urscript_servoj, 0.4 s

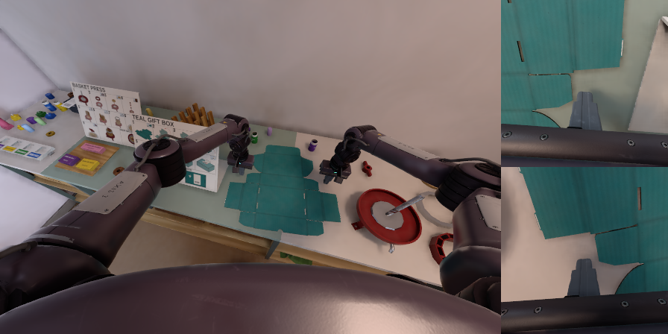R joints 67 48 -90 66 -69 -7 122, 530 -356 44, 0 0 -100, 25 97 0, 0. L joints 71 -1 -93 34 -72 -9 110, 579 40 44, 0 0 -100, 26 97 0, 0. Torso joints 818. Base. Head 0 54. Camera 131 -3 719, 58 0 -81, 0 -100 0
servoj([1.1772, 0.8330, -1.5646, 1.1520, -1.1960, -0.1252, 2.1213]) # right
rq_move(255) # right
servoj([1.2328, -0.0177, -1.6227, 0.5988, -1.2619, -0.1495, 1.9136]) # left
rq_move(255) # left
set_torso([0.818])
set_base([0.000, 0.000, 0.0000])
set_head([-0.0008, 0.9471])

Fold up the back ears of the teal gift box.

servoj([1.1931, 0.8455, -1.5627, 1.1742, -1.2126, -0.1254, 2.1326]) # right
servoj([1.2485, 0.0005, -1.6242, 0.6382, -1.2743, -0.1468, 1.9366]) # left
set_torso([0.799])
set_head([-0.0034, 0.9455])
